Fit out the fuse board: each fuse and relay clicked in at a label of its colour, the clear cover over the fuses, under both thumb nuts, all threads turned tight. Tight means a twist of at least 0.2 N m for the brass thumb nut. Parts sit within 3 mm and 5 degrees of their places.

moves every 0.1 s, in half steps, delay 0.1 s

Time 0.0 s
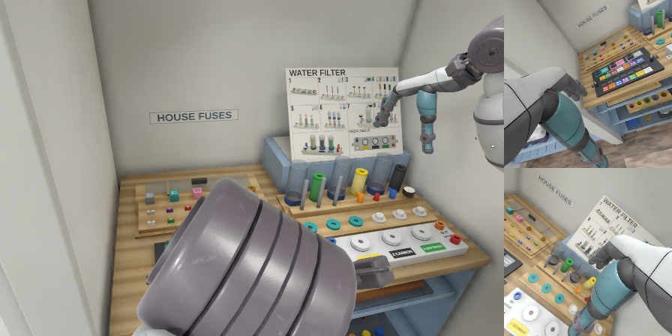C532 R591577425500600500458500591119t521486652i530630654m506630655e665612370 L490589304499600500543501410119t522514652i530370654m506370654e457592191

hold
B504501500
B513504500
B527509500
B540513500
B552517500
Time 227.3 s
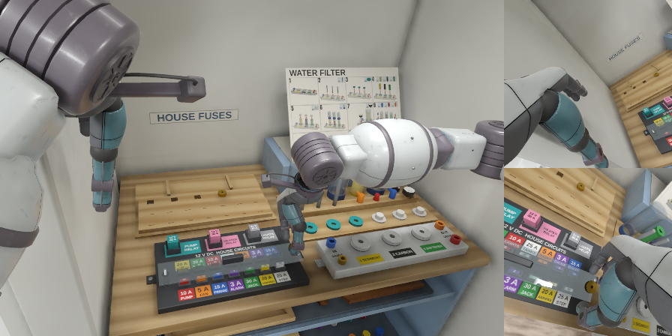C532 R530640395509593464491536593039t522517645i522599647m509554593e641579412 L449558347481596519534525409119t522514652i530370654m506370654e419580233

R491494498477490489500
R490500494484494493500
R493508485
R503510485498500499500
R519508496
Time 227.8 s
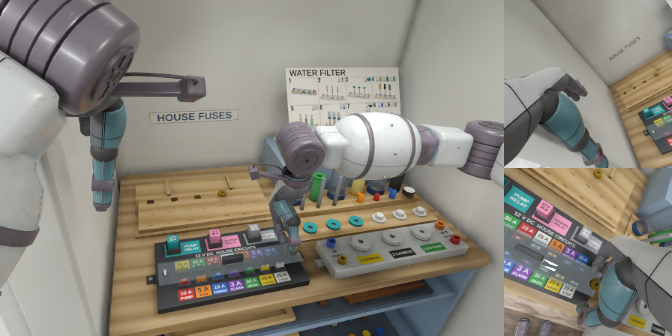C532 R528639393517586452489550586039t522517645i522599647m509554593e636579412 L449558347481596519534525409119t522514652i530370654m506370654e419580233

R531504503
R536504498
R535502492
R534502488e533492499
R530504479i500495500e524494499
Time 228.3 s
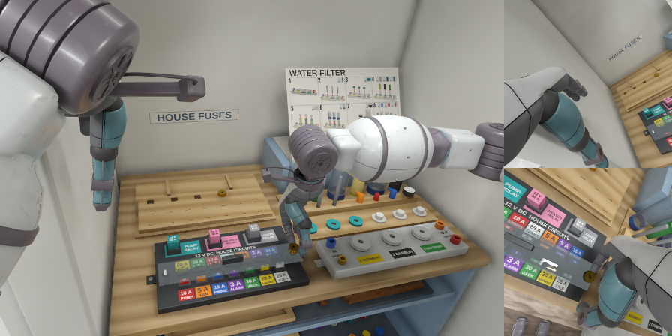C532 R535640392517586452489550586041t522517645i522604646m509554593e642580412 L449559347481596519534525409119t522514652i530370654m506370654e419580233

R524500470i500493500
R517502459
R509500449i501492499
R482500451i501494499
R440500461i501493499
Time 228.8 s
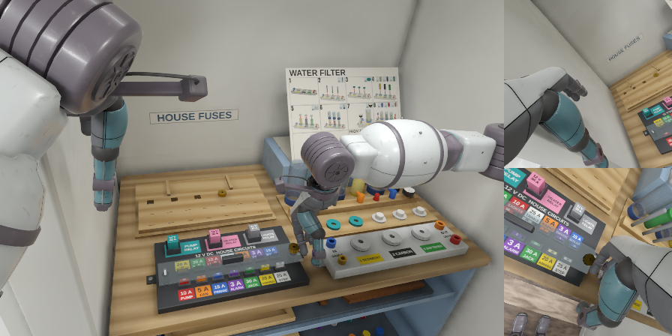C532 R540640384517586452490550586039t522517645i522600646m509554593e646580411 L449558347481596519534525409119t522514652i530370654m506370654e419580233

R416500499
R428504553i499503501e449492503
R470502577i499504501
R513500558i499505501
R538500524
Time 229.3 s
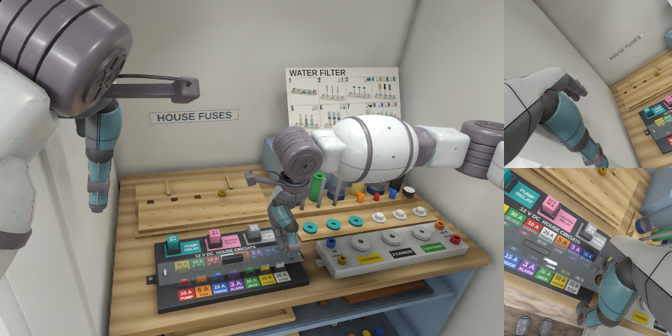C532 R527640391518585451490551586038t522517645i522596646m509554593e634579412 L448559347481596519534525409119t522514652i530370654m506370654e419580233

R541500501
R535500490
R530504487
R528504479i500494499
R526502471
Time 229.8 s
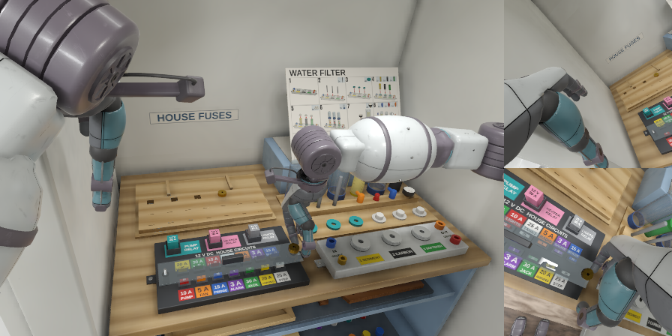C532 R536640392517586452489550586042t522517645i521604647m509554593e644579412 L448559347481596519534525409119t522514652i530370654m506370654e419580233

R518500471i501492499
R506498480i501492500
hold
hold
R496500499500498500500
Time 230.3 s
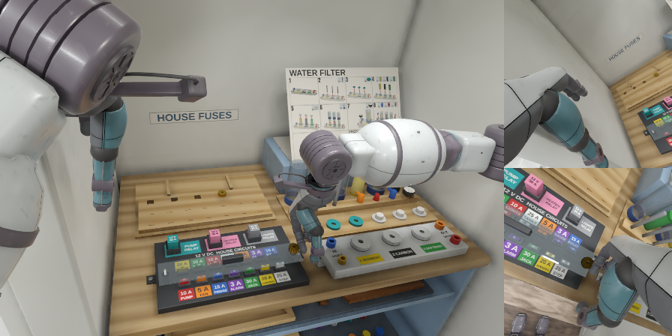C532 R540640388517586452490550586038t522517645i522598646m509554593e647580411 L449558346481596519534525409119t522514652i530370654m506370654e419580233

hold
R497498486
R500498463i500499500e494496501
R479498454i500499500
R440500461i500500501
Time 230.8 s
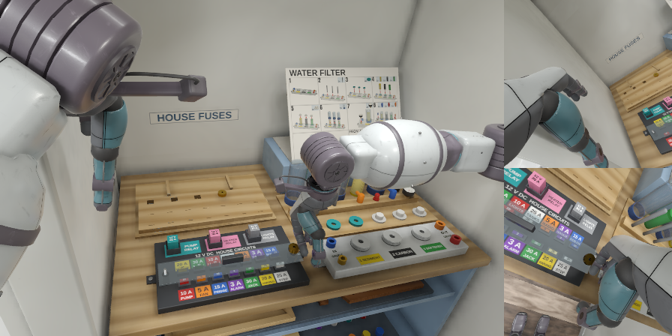C532 R540640384517586452490550586038t522517645i522597646m509554593e646580411 L449558347481596519534525409119t522514652i530370654m506370654e419580233

R420502502i500502500
R434504554i499504500
R473502578i499504500e494490501
R513500557i500502500e523488501
R536498522
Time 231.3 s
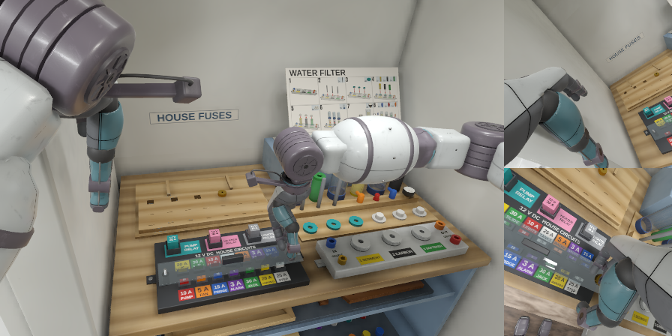C532 R528640391518586452489550586039t522517645i522599647m509554593e635580412 L448559347481596519534525409119t522514652i530370654m506370654e419580233

R541500499
R533500492
R530504487
R528504479i500494500
R526502471i500492500
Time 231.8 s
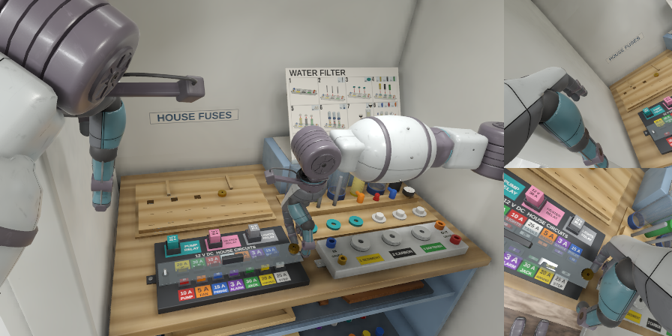C532 R536640392517586453489549586042t522517645i521605646m509554593e644579412 L449559347481596519534525409119t522514652i530370654m506370654e419580233

R519500459i501491500
R510498446i501491500
R480498449e470500503
R438500463e430500506
R418500502e419500504
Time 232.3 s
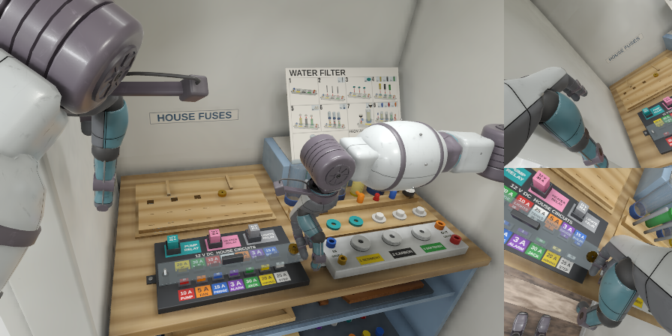C532 R538640382517586453490549586036t522517645i523593646m509554593e645580411 L449558346481596519534525409119t522514652i530370654m506370654e419580233

R435504556i499503500e451498503
R475500578i499504500e494492501
R515500556i499504500
R536500522i500503500
R539500499i500502500
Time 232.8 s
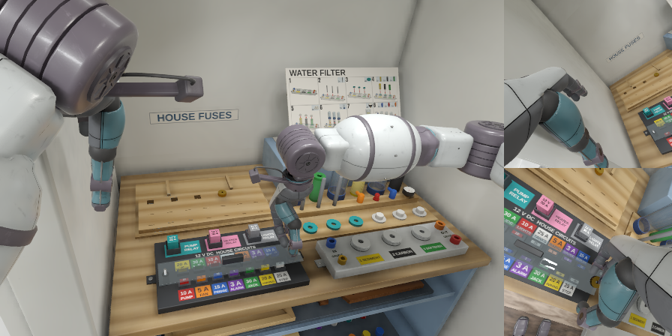C532 R530640393518586452489551586038t522517645i522598646m509554593e636579412 L449559347481596519534525409119t522514652i530370654m506370654e419580233

R533502490
R532502487
R530504479i500495500
R526502469i500493500
R517500459i501492500
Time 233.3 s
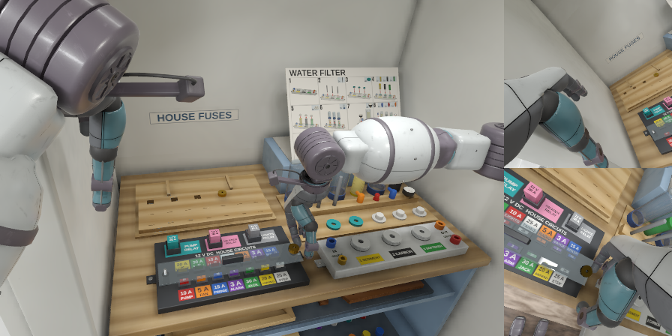C532 R538640391517586453489549586041t522517645i521604646m509554593e645580412 L449559347481596519534525409119t522514652i530370654m506370654e419580233

R509498449i501492500e500500500
R481498451i501494499e470498503
R438500463i500496500e429502504
R420504498i500499500e421504504
R434504552i499502500e451498503
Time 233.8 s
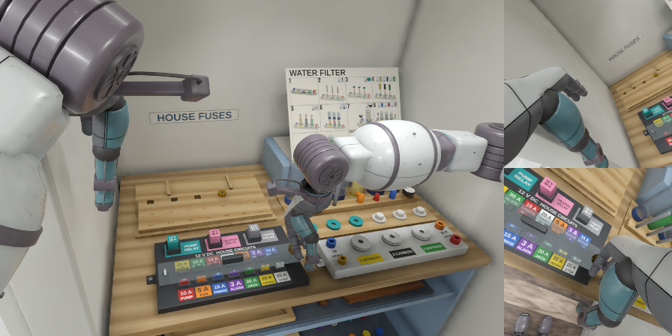C532 R533639381517586453489549586036t522517645i523594646m509554593e641580412 L450558346480596519534525409119t522514652i530370654m506370654e419580233

R474502576i499503500e494494501
R515500556i499504500
R536500522
R539500501i500502500
R533500490
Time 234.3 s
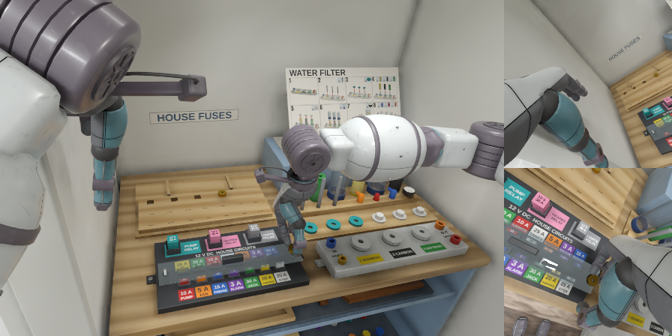C532 R532640393518586452489550586040t522517645i522600646m509554593e638579412 L449558347481596519534525409119t522514652i530370654m506370654e419580233

R532502487
R530502479i500495500
R526502471i500493500
R516500472i501492500
R506500480i501492500
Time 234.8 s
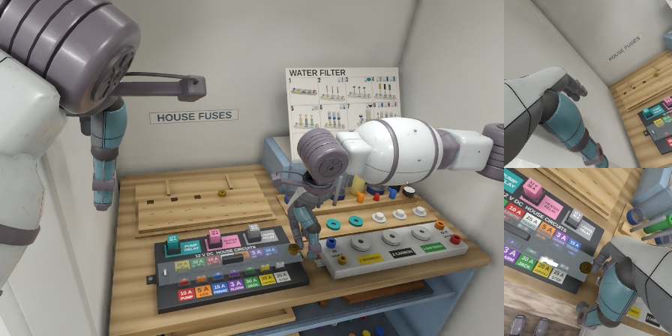C532 R539640389517586452489550586040t522517645i522602646m509554593e646580411 L449558347481596519534525409119t522514652i530370654m506370654e419580233

Ri501494500
hold
hold
Ri500498500
R497498486i500499500
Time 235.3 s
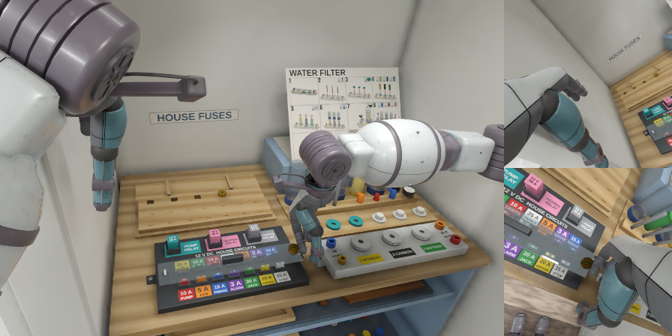C532 R540640388518586452490550586038t522517645i522597646m509554593e647580411 L449558347481596519534525409119t522514652i530370654m506370654e419580233

R500498465e494496501
R479498455i500499500
R440500461i500499500
R418502498i500501500
R432504553i499504500e451496503
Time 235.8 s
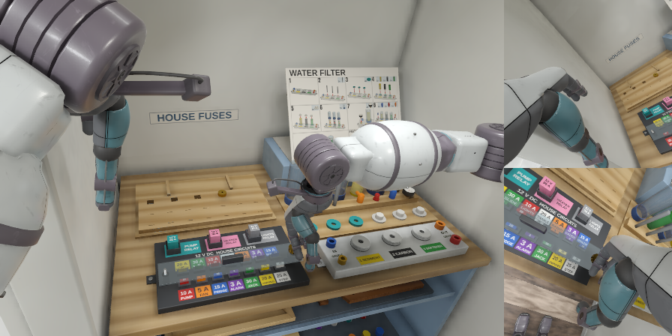C532 R534639381517586453490549586037t522517645i522595646m509554593e641580412 L450558346480596519534525409119t522514652i530370654m506370654e419580233

R472502576e494490501
R515500556i500502500e525492500
R538500522i500501500
R539500501i500501500
R533500490
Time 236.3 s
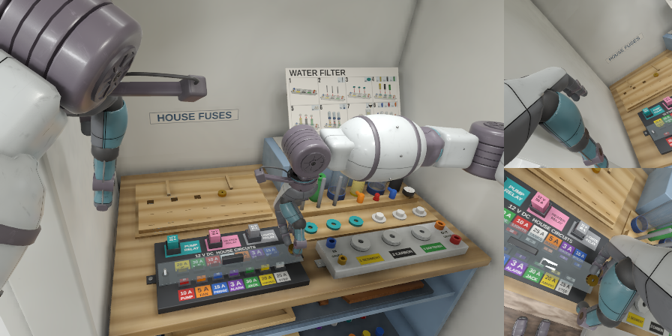C532 R532640393518586452489550586039t522517645i522600646m509554593e638579412 L449558347481596519534525409119t522514652i530370654m506370654e419580233

R530502487
R528502479i500495500
R526502471i500493500
R519500459i501492500
R510498446i501492500
